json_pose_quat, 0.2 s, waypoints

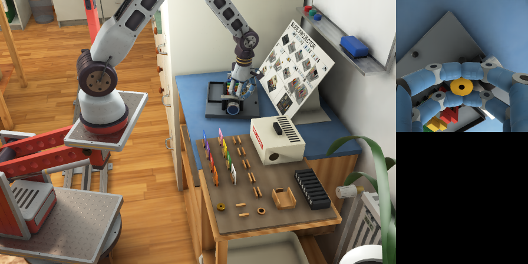R 758 252 87, 1 0 -100, -54 -84 -1, 0, tips 19 -6 130, 18 6 130, -18 6 130, -18 -5 130. Base. Camera 821 -1081 924, -14 78 -61, 99 17 -1
{"arm": {"position": [0.758, 0.252, 0.087], "rotation": [0.003, -0.959, 0.284, -0.002], "gripper": 0.000, "thumb": [0.019, -0.006, 0.130], "index": [0.018, 0.006, 0.130], "middle": [-0.018, 0.006, 0.130], "ring": [-0.018, -0.005, 0.130]}, "base": [0.000, 0.000, 0.000]}

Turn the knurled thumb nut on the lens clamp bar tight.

{"arm": {"rotation": [0.003, -0.904, 0.426, -0.003], "thumb": [0.019, -0.001, 0.127], "index": [0.018, -0.002, 0.126], "middle": [-0.018, -0.003, 0.125], "ring": [-0.018, 0.002, 0.126]}}
